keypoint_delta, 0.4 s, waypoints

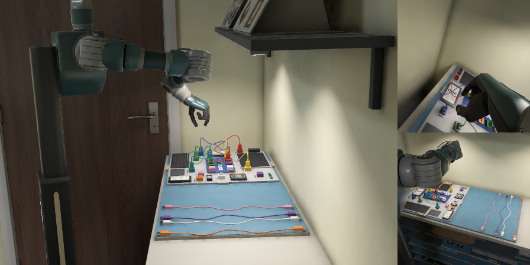R -4 429 2003, 4 99 16, 100 -5 5, 12, tips 15 28 124, 15 67 125, 7 43 74, -10 40 66, -21 39 59. Camera 593, -1 23 97, 100 3 0

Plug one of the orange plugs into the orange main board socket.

R521461424494501497503501497t500500500i500500500m500500500r500500500l500500500
